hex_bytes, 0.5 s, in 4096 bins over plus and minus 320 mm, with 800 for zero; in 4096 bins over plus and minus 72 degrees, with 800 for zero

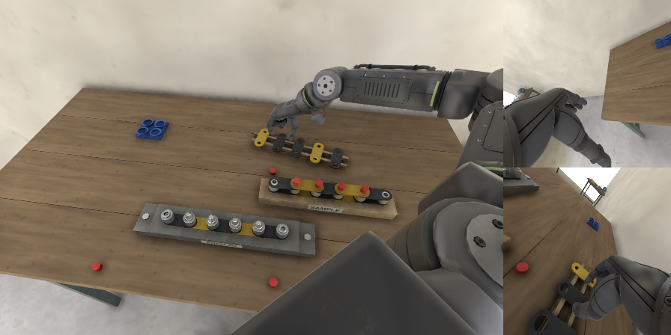R 83 475 499, -1 100 0, -93 -1 37, 24, tips 12 14 104, 13 64 105, 5 37 62, -8 34 55, -18 33 50. L -566 223 62, 0 100 0, 54 0 -84, 81, tips 13 10 103, 18 -89 104, 3 -90 105, -11 -90 102, -24 -88 86. Base. Head -33 51. Camera 525, 0 78 62, 100 0 0

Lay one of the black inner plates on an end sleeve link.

7FD80280A80C801800B3F800800800800800800800800800800800800800800800800800800800800800000800800800800800800800800800800800800800800800800800800800800
